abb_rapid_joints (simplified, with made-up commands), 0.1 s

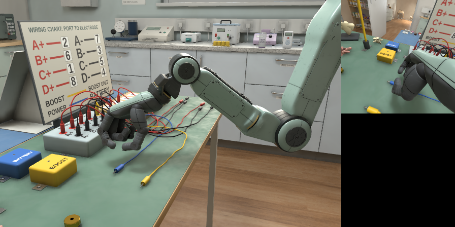R joints -26 10 117 0 -83 38, 576 286 770, 4 43 -90, 100 -6 1, 7, tips 22 38 128, 24 75 130, 8 52 90, -13 48 80. Torso joints 463. Base. Camera 235 881 1084, 31 -90 -30, -94 -33 1
MoveAbsJ [-26.1,10.3,117.1,0.0,-82.8,37.8], v10, fine, tool0;
g_MoveTo 6.6;
Set_thumb [22.0,38.1,128.2];
Set_index [23.6,75.1,130.3];
Set_middle [8.1,52.5,89.7];
Set_ring [-13.4,48.1,79.6];
Set_torso [462.6];
Set_base [0.0,0.0,0.0];

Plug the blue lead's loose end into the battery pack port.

MoveAbsJ [-25.9,7.8,115.1,0.7,-78.3,39.4], v200, fine, tool0;
g_MoveTo 6.3;
Set_thumb [22.1,38.2,128.2];
Set_index [23.5,75.0,130.2];
Set_middle [8.1,52.1,89.1];
Set_ring [-13.4,48.1,79.1];
Set_base [0.0,0.1,0.0];
